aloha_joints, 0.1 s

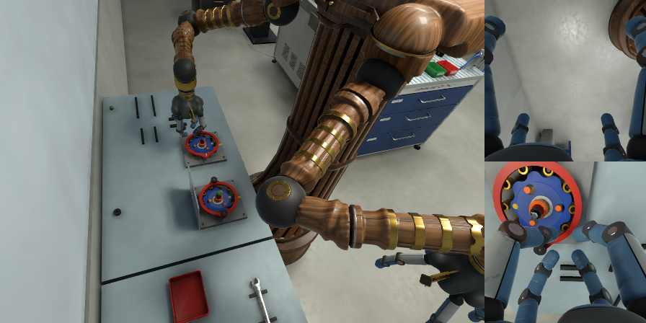R joints 62 68 -103 132 65 -96 125, 478 -209 955, 0 -1 -100, 60 -80 1, 35, tips 0 -27 179, 27 0 178, 0 27 179, -27 0 178. L joints 16 75 81 126 -83 -106 -20, 212 686 1111, 0 0 -100, 50 -87 0, 195, tips 0 110 179, 110 0 179, 0 -110 179, -110 0 179. Torso joints 414. Base. Camera 744 600 1763, -37 -53 -77, -87 48 9
[0.277, 1.311, 1.408, 2.207, -1.448, -1.855, -0.354, 1.00, 0.000, 0.110, 0.179, 0.110, 0.000, 0.179, 0.000, -0.110, 0.179, -0.110, 0.000, 0.179, 1.088, 1.183, -1.798, 2.312, 1.129, -1.680, 2.177, 0.18, 0.000, -0.027, 0.179, 0.027, 0.000, 0.178, 0.000, 0.027, 0.179, -0.027, 0.000, 0.178, 0.414, 0.000, 0.000, 0.000]

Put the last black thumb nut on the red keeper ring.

[0.280, 1.312, 1.407, 2.208, -1.449, -1.856, -0.358, 1.00, 0.000, 0.110, 0.179, 0.110, 0.000, 0.179, 0.000, -0.110, 0.179, -0.110, 0.000, 0.179, 0.969, 1.245, -1.773, 2.200, 1.183, -1.604, 1.795, 0.18, 0.000, -0.027, 0.179, 0.027, 0.001, 0.178, 0.000, 0.027, 0.178, -0.027, 0.000, 0.178, 0.414, 0.000, 0.000, 0.000]
